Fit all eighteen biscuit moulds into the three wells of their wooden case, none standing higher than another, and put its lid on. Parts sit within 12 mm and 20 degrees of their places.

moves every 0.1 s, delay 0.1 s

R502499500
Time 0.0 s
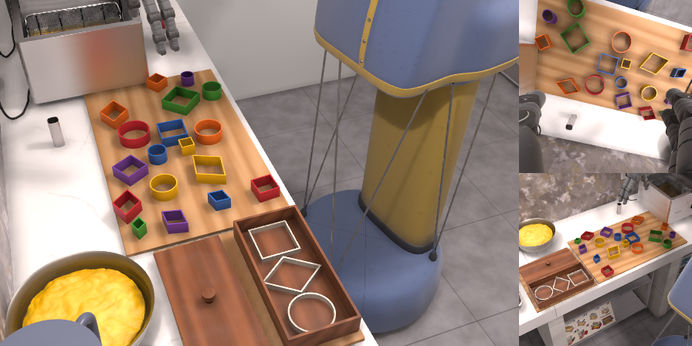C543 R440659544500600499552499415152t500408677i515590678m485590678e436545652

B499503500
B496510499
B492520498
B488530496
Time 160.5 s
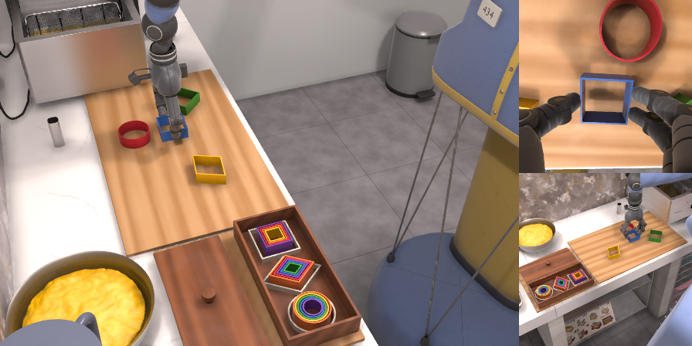C543 R445721544500600502471498596063t500457676i515542678m485542678e490595633

R522478470500517499500e497491482
R525487463500518498500
R526493461500519498500
R527497461500519498500
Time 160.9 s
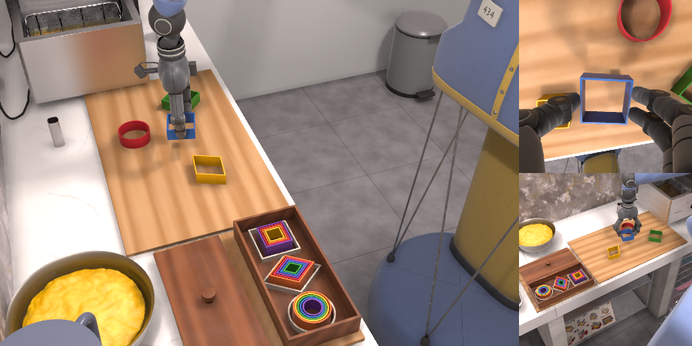C543 R455713529502600502499498600063t500457676i515542678m485542678e488591624

R528499461500519498500
R528499461500519498500
R528499461500518498500e493506472
R528498461500518499500e494505471
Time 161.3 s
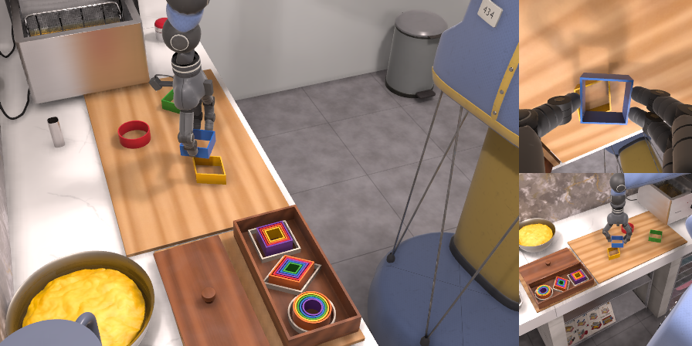C543 R465713515505600501524498597063t500457676i515542678m485542678e486592615

R527498460500519499500e495505471
R527499461500519498500e495508471
R527499461500519498500e495510472
R527498461500518498500e496509470
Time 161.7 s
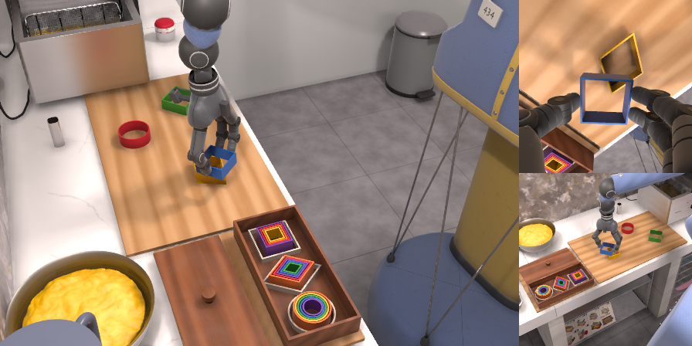C543 R476713498508600500549496587063t500457676i515542678m485542678e483594602

R528499461500518498500e498505468
R528499461500519498500e501495467
R528498461501519498500e502495465
R527498461501519498500e501503466
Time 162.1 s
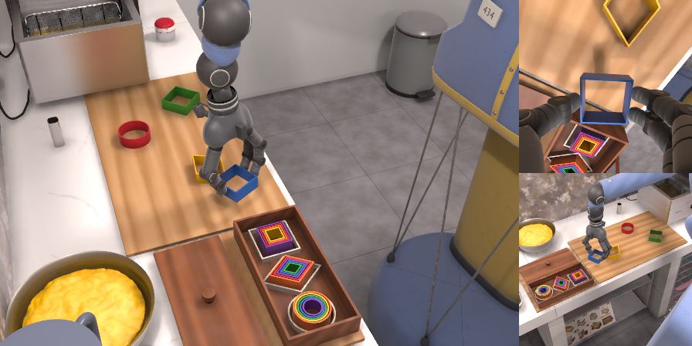C543 R487713481510599498571494570063t500457676i515542678m485542678e483594588

R527499461501518497500e500509469
R527499462500518497500
R526500463501518498500
R523502468501516499500
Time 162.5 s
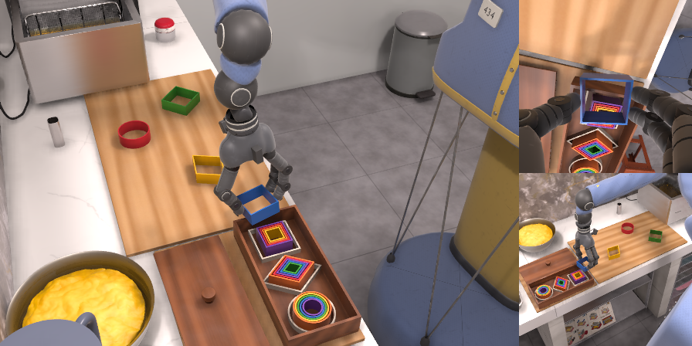C543 R499714463514599496589489545063t500457676i515542678m485542678e483597570

R518503474500512499500
R512505485500507499500
R505506495
R501504499
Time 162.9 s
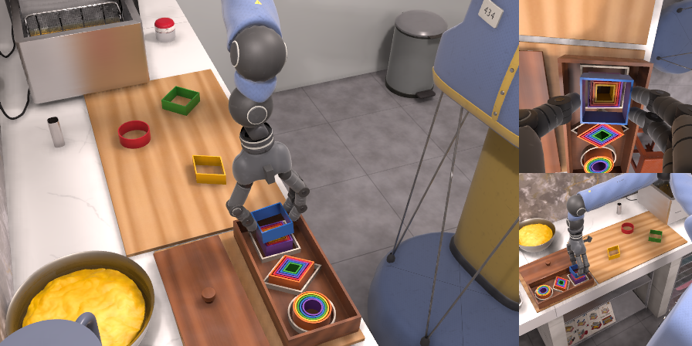C543 R504715456515599496593488534063t500457676i515542678m485542678e484600564

R501501500499500500500
hold
hold
R501500500499500500500
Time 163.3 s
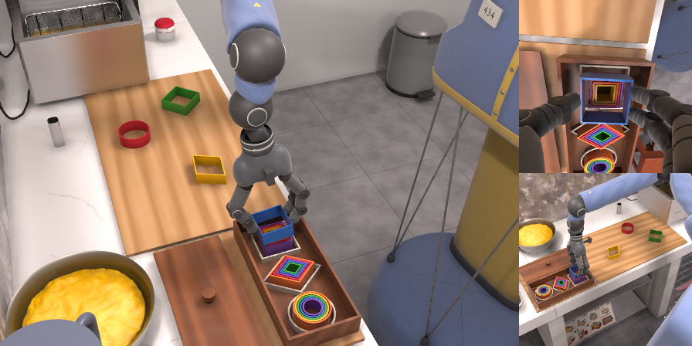C543 R504716456515599495593488534063t500457676i515542678m485542678e483601564

R502502500497500500500
R503503500
R505504499
R507504496501500502500
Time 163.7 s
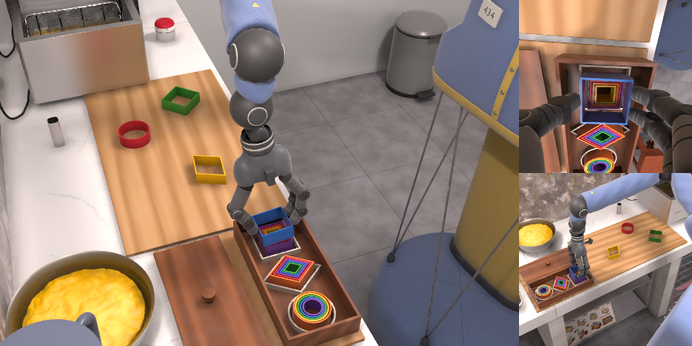C543 R505718455515599492593489535063t500457676i515542678m485542678e483603566

R507505496502500505500
R504506498503500507500
R502508500504500507500e505494482
R501510500503500506500
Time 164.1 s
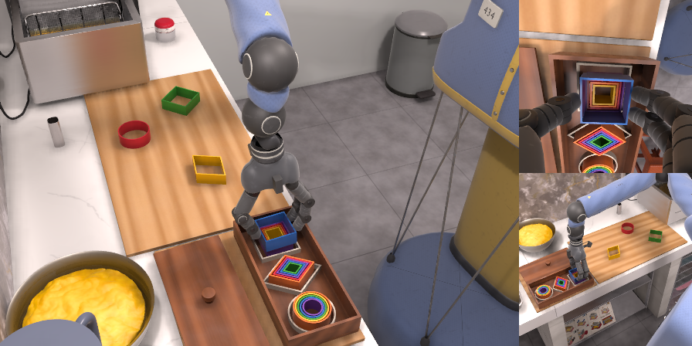C543 R506721455508600495594494534063t500457676i515542678m485542678e484603562

R501510500
R501509500
R501506500500500501500
R501503500
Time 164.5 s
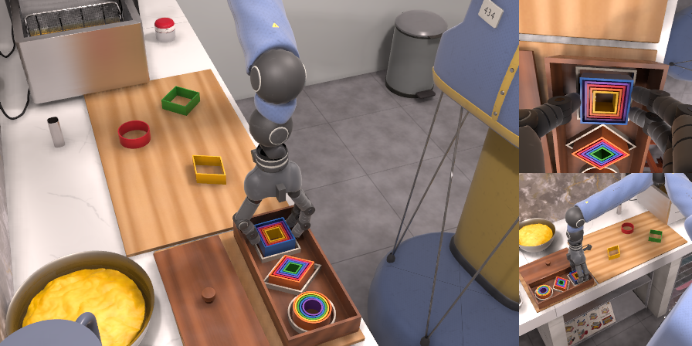C543 R506725455504600497594497534063t500457676i515542678m485542678e485603558

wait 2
Rt500503500i500498500
Rt500501500i500499500m500499500
Rt500499500i500501500m500501500
Rt500498500i500502500m500502500
Rt500497500i500503500m500503500
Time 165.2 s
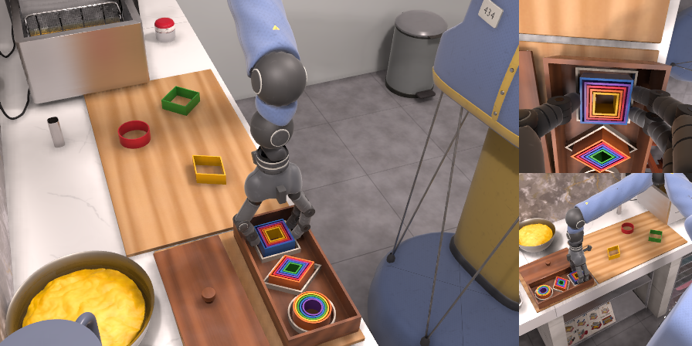C543 R506726455503600497594498534065t500456677i515543678m485543678e485603557

Rt500498500
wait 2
R501494499t500496500i500504500m500504500
R501487500
R497479506500501500500
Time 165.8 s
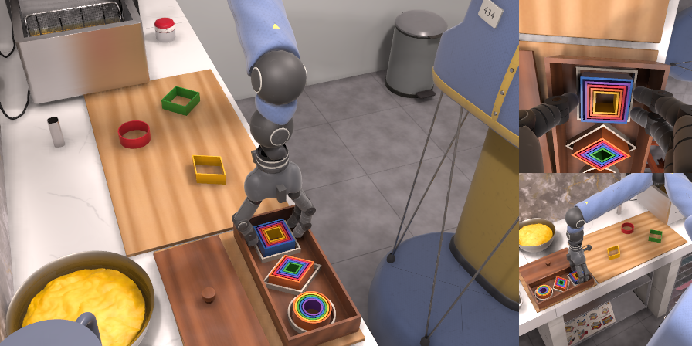C543 R506725455503600497594498534073t500452677i515546678m485547678e485603557

R492476514
R483481527501502500500
R475490538501503500500e495493537
R471497545501503500500
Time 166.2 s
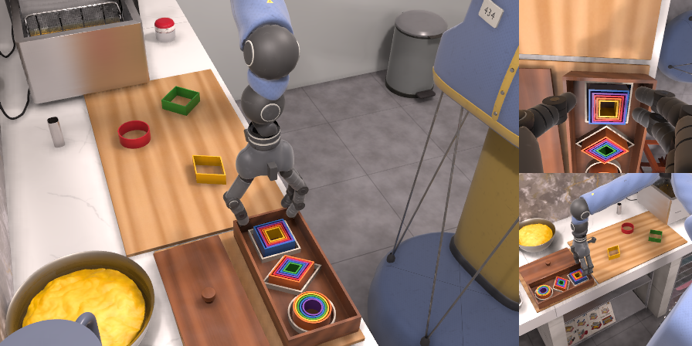C543 R499717465503600498595498531076t500450677i515548678m485548678e483597570

R471498546501503500500
R471498545502503501500
R471498544502503501500e499498539
R471499544e500499541
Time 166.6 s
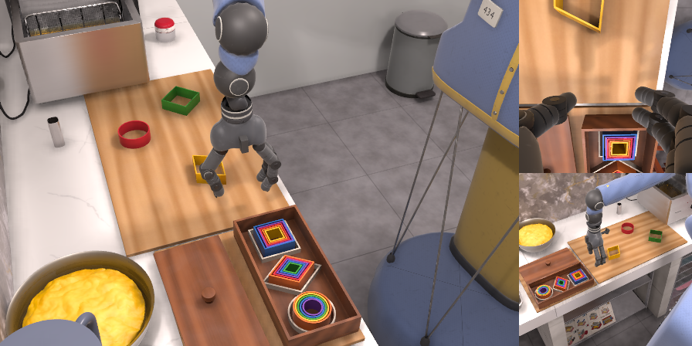C543 R487716483503600499596498528076t500450677i515548678m485548678e482597584

R472499543501502500500e501500540
R473501542501503501500
R474502539501503501500
R480506532501502501500
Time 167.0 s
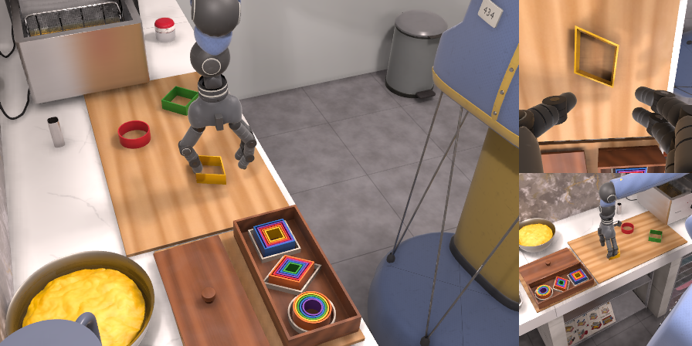C543 R475717501502600499597498524076t500450677i515548678m485548678e483596602

R486509523501502500500
R493510512
R497508505501501501500
R500504501
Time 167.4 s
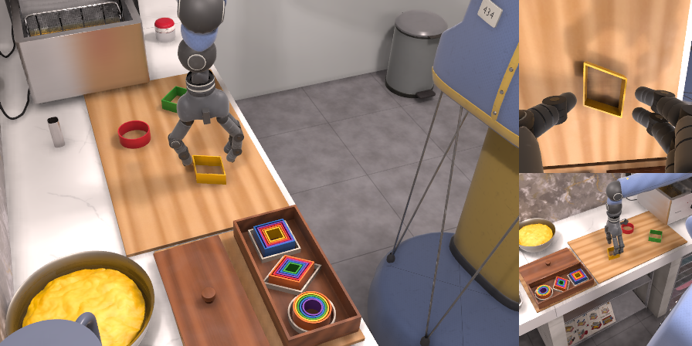C543 R469722510502600500598498522076t500450677i515548678m485548678e483600611

hold
hold
R501506500t500504500i500496500m500496500
R501513500500501500500t500505500i500495500m500495500
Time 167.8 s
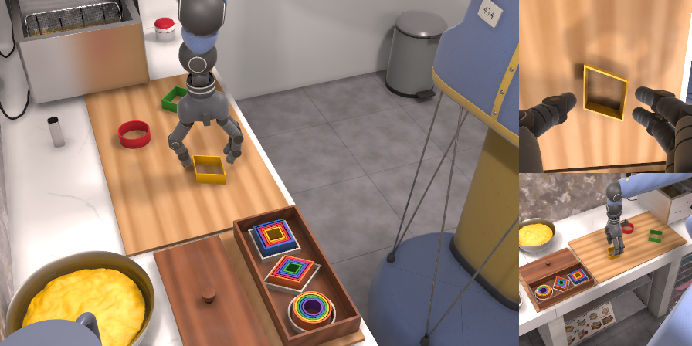C543 R469723510502600501598498521075t500450677i515548678m485548678e483601611

R501515500t500505500m500495500e498508498
R501510500t500505500i500495500m500495500
R502505500t500505500i500495500m500495500
Rt500505500i500495500m500495500
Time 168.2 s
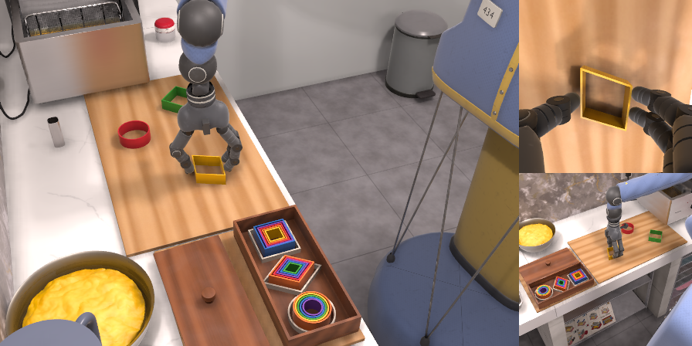C543 R469728510502600501598498521065t500456677i515543678m485543678e482602610

Rt500501500i500499500m500499500
Rt500505499i500498500m500498500
hold
Ri500497500m500497500
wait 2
R501493500
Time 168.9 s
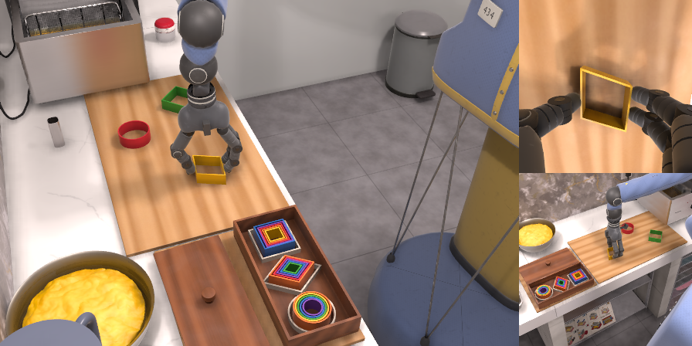C543 R469728510502600501598498521062t500457676i515542678m485542678e482603610

R501486499
R503474496500497500500
R507466490500493499500
R515469475501488499500
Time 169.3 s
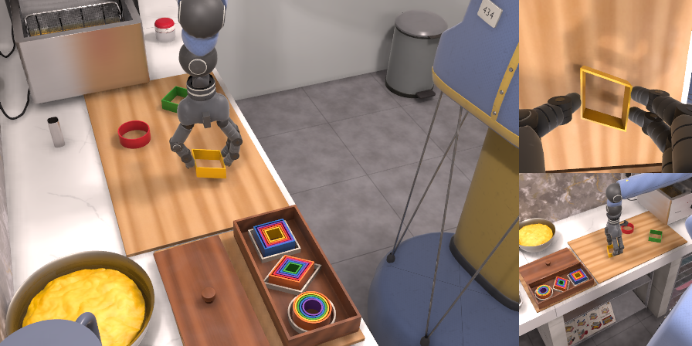C543 R470719509502600500597498525062t500457676i515542678m485542678e483598610

R522477460501484499500e502474457
R526488452501482498500e504471445
R527494451501482498500e504481445
R528498452501482498500e503493448
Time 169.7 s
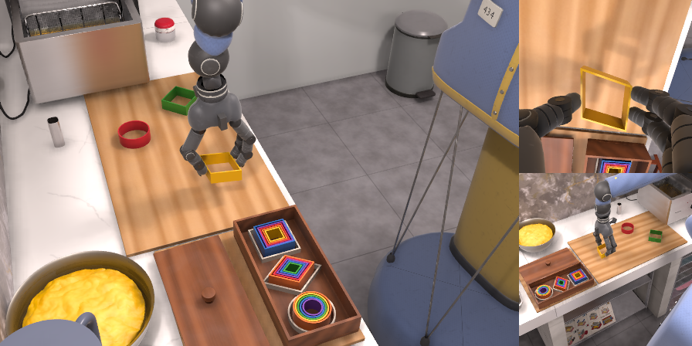C543 R478713493504600502589495546062t500457676i515542678m485542678e484589595

R528498452500482498500
R527498451500482498500
R528499451500482498500
R528499450499482498500e509501450
